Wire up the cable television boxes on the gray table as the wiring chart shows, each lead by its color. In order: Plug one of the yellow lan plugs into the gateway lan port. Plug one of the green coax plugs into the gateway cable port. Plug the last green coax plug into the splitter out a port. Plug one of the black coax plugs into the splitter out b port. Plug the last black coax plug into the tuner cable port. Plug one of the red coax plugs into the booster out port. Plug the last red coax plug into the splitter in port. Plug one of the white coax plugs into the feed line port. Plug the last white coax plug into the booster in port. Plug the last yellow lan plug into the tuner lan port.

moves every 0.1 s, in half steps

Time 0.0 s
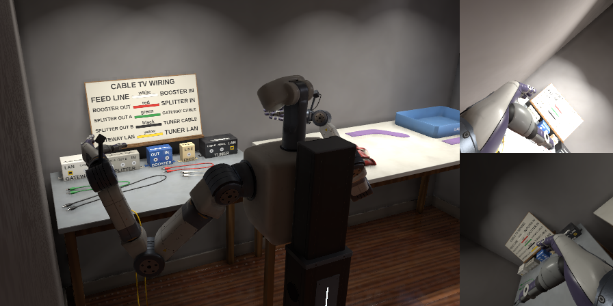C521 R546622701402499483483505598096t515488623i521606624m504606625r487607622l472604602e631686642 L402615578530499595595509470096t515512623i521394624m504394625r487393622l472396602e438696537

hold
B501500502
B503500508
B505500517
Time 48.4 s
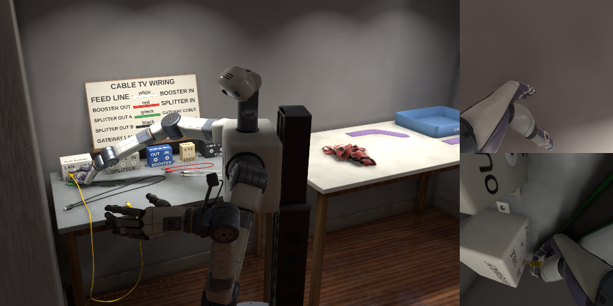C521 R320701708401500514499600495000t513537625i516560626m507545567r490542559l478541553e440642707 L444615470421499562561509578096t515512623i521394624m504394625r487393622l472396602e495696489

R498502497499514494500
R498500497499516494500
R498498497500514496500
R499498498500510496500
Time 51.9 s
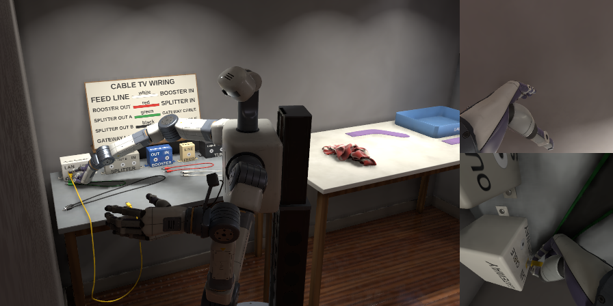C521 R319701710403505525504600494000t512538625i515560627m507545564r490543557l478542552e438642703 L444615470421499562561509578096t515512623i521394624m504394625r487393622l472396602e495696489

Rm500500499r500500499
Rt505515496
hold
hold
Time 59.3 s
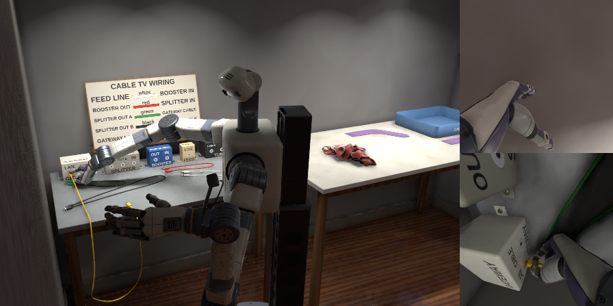C521 R319701709403506525504600494000t513539623i516560626m507545563r490543556l478542551e438642703 L444615470421499562561509578096t515512623i521394624m504394625r487393622l472396602e495696489

R493492525
R493492527
R493492527
hold
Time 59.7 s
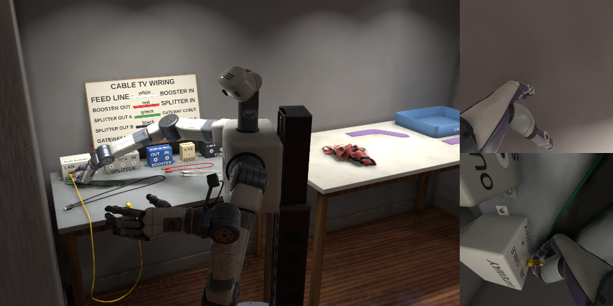C521 R319700709403506524504600494000t511542622i515562626m507545562r490543556l478542551e438642703 L444615470421498562561509578096t515512623i521394624m504394625r487393622l472396602e495696489

hold
hold
hold
hold
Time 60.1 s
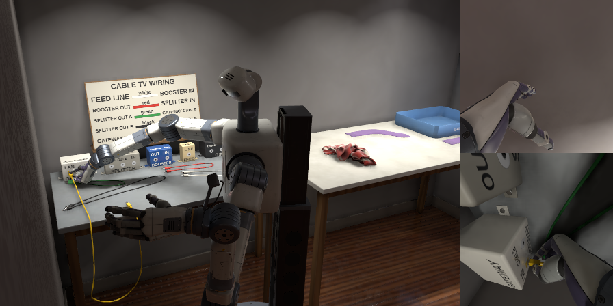C521 R319700710403506524504600494000t511542622i515562626m507545562r490543556l478542551e438642703 L444615470421498562561509578096t515512623i521394624m504394625r487393622l472396602e495696489

hold
hold
hold
hold
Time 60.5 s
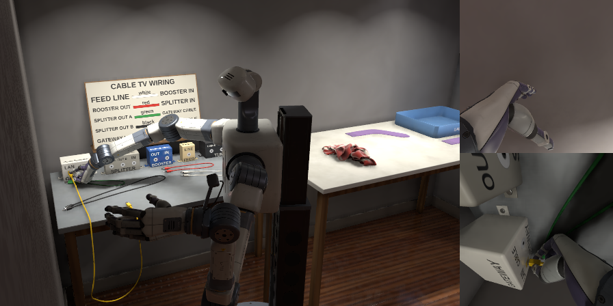C521 R319700710403506524504600494000t511542622i515563626m507545562r490543556l478542551e438642703 L444615470421498562561509578096t515512623i521394624m504394625r487393622l472396602e495696489

hold
hold
hold
hold
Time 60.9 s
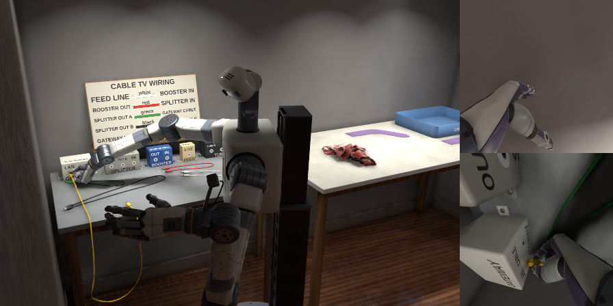C521 R319700710403506524504600494000t511542622i515563626m507545562r490543556l478542551e438642703 L444615470421498562561509578096t515512623i521394624m504394625r487393622l472396602e495696489

hold
R493494525
R494492526
R494490529
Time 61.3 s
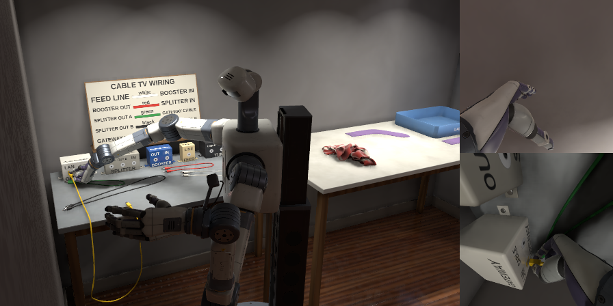C521 R319700710403506524505600494000t510543622i515563626m507545562r490543556l478542551e438642703 L444615470421498562561509578096t515512623i521394624m504394625r487393622l472396602e495696489

R492490530
R493490532
R493492532t511531482i510454475
hold
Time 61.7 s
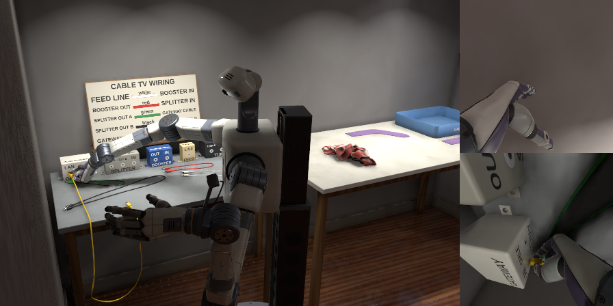C521 R318699710403506524505600493000t509546621i515565627m507545562r490543556l478542551e438642703 L444615470421498562561509578096t515512623i521394624m504394625r487393622l472396602e495696489

hold
hold
R495494531497504499500
R495492531492504498500
R494492529488504495500
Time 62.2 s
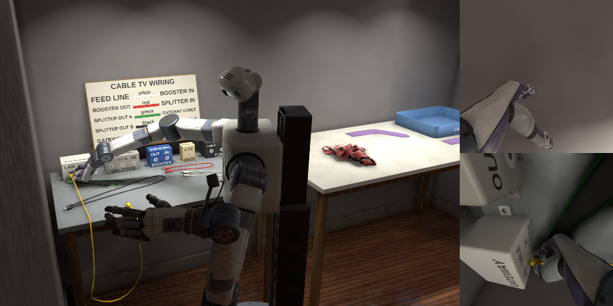C521 R318699711403509524506599490000t508546620i515566627m507545562r490543556l478542551e438642703 L444615470421498562561509578096t515512623i521394624m504394625r487393622l472396602e495696489

R494492529488504495500
R494492529488504495500
R493494527489504497500
R494494526489502497500
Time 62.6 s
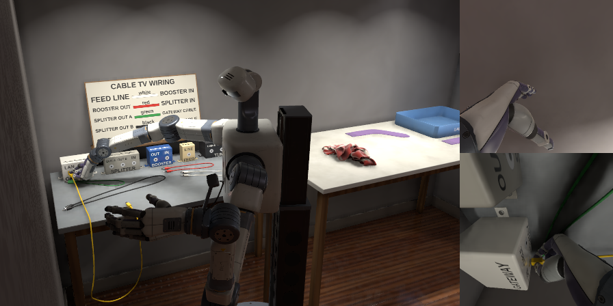C521 R318699711404516523511597479000t507548620i515567627m507545562r490543556l478542551e438643703 L444615470421498562561509578096t515512623i521394624m504394625r487393622l472396602e495696489

R494494526489502497500
R493494525492502498500
hold
hold
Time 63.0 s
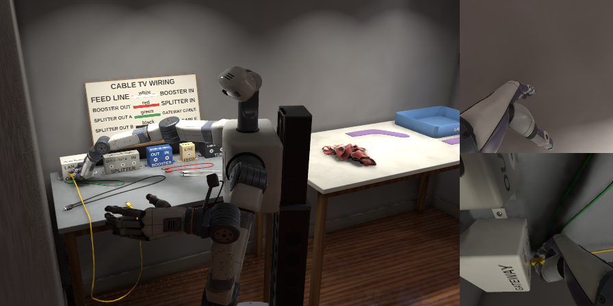C521 R318699711404520521514595473000t507548619i515567627m507545562r490543556l478542551e438644702 L444615470421498562561509578096t515512623i521394624m504394625r487393622l472396602e495696489

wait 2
R491496521
R490496522
R488496523t513527485i510452474
R487496521
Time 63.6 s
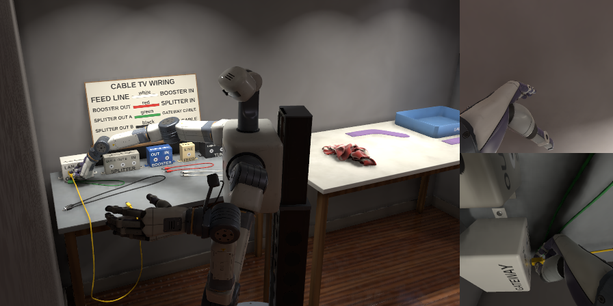C521 R318699711404520521514595473000t506549619i515567627m507545562r490543556l478542551e437645701 L445615470421498562561509578096t515512623i521394624m504394625r487393622l472396602e495696489

R485496522
R484498521
hold
R488498519
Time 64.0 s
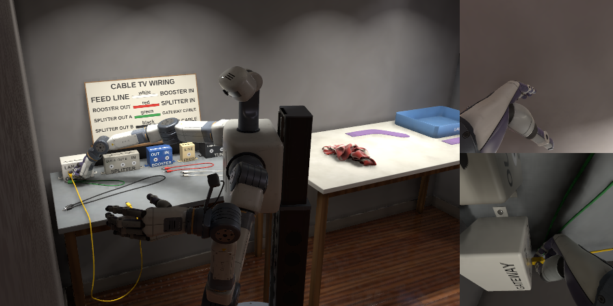C521 R317699712404520521514595473000t506550619i515568627m507545562r490543556l478542551e436645700 L445615470421498562561509578096t515512623i521394624m504394625r487393622l472396602e495696489

hold
hold
R487498521
R488498523
hold
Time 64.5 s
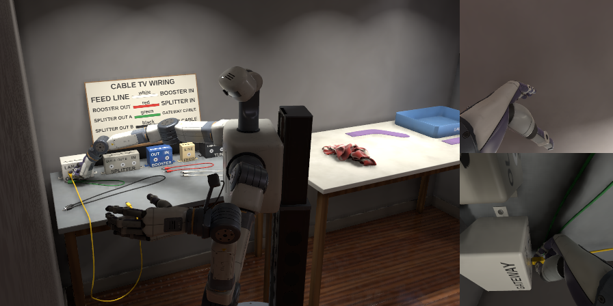C521 R317699712404521521514595473000t506550619i515568627m507545562r490543556l478542551e436645700 L445615470421498562561509578096t515512623i521394624m504394625r487393622l472396602e495696489

R489498525
R490498527
hold
R490500527
